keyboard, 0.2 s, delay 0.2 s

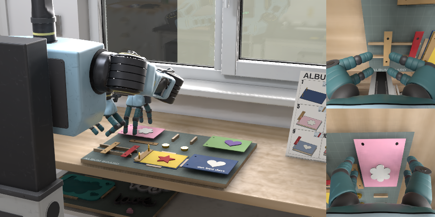R -98 663 1891, 0 100 0, 41 0 91, 112, tips 19 -64 131, 19 65 131, -19 65 131, -19 -64 131. L -203 643 1727, 0 100 0, 91 0 -41, 28, tips 19 22 109, 19 -22 110, -19 -22 109, -19 22 109. Base. Camera 1513, 0 30 95, 100 1 0

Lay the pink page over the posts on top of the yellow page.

R> f2
